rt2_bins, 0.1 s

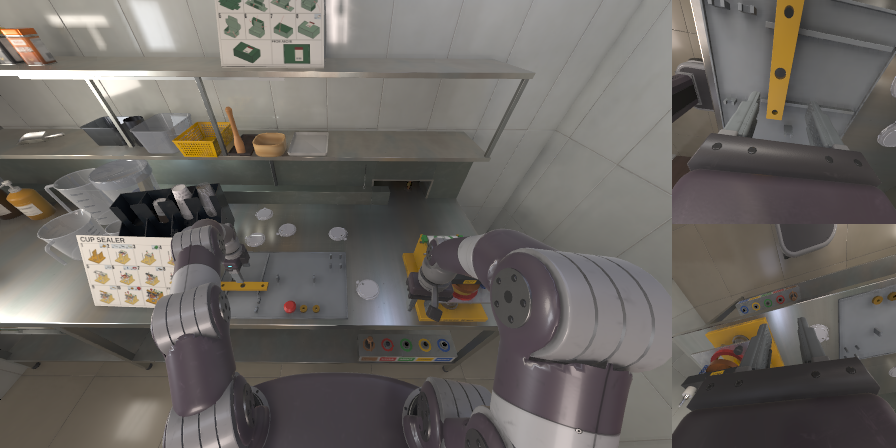R 314 -222 292, -1 0 -100, 8 100 0, 38. L 538 381 116, 0 0 -100, 100 -2 0, 64. Base. Camera 24 7 883, 72 0 -69, 0 -100 0

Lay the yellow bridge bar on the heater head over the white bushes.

0 128 128 128 128 128 128 151 128 128 128 128 128 128 80 127 131 129
